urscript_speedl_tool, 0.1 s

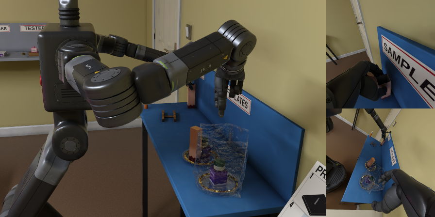R 160 306 883, 0 100 0, 12 0 99, 56, tips 15 11 125, 24 82 125, 6 82 126, -10 40 66, -22 39 59. L 159 525 1854, 50 86 6, 11 0 -99, 24, tips 15 -27 124, 24 -67 125, 7 -66 125, -10 -40 64, -21 -39 57. Base. Camera 648, 0 33 94, 100 -1 0

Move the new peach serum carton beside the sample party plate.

speedl(in_tool([0.000, 0.000, 0.000, 0.00, 0.00, 0.00]), a=5) # right
rq_move(106) # right
set_thumb([0.000, 0.000, 0.000]) # right
set_index([0.000, 0.000, 0.000]) # right
set_middle([0.000, 0.000, 0.000]) # right
set_ring([0.000, 0.000, 0.000]) # right
set_little([0.000, 0.000, 0.000]) # right
speedl(in_tool([0.000, 0.000, 0.000, 0.00, 0.00, 0.00]), a=5) # left
rq_move(231) # left
set_thumb([-0.005, 0.015, 0.009]) # left
set_index([0.000, 0.000, 0.000]) # left
set_middle([0.000, 0.000, 0.000]) # left
set_ring([0.000, 0.000, 0.000]) # left
set_little([0.000, 0.000, 0.000]) # left
set_base([0.000, 0.000, 0.00])
